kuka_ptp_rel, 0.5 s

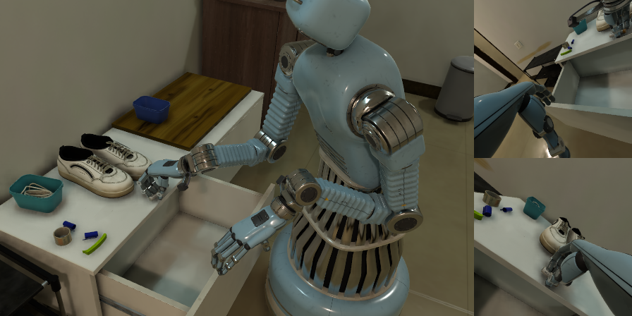R joints 26 13 -13 113 -34 -91 65, 568 -240 451, 1 0 -100, 67 -74 1, 13, tips 16 75 127, 25 106 128, 6 102 128, -11 102 123, -28 104 106. L joints -4 -2 -20 144 -19 -75 10, 417 101 483, -14 0 -99, -99 0 14, 108, tips 16 -23 126, 25 -155 127, 6 -155 127, -11 -156 122, -28 -156 103. Torso joints 81. Camera 744 780 1296, -33 -76 -56, -93 35 6

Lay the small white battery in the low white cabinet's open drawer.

R: PTP_REL {A1 -0.02, A2 0.00, A3 0.00, A4 0.07, A5 -0.02, A6 -0.03, A7 -0.02}
R: GRIP(13.1)
R: SET_thumb({thumb_x -1.2, thumb_y -0.1, thumb_z 1.1})
R: SET_index({index_x -0.9, index_y -1.4, index_z -0.3})
R: SET_middle({middle_x 0.0, middle_y 2.4, middle_z -0.2})
R: SET_ring({ring_x 0.0, ring_y -2.3, ring_z 0.0})
R: SET_little({little_x 0.9, little_y -1.4, little_z 0.0})
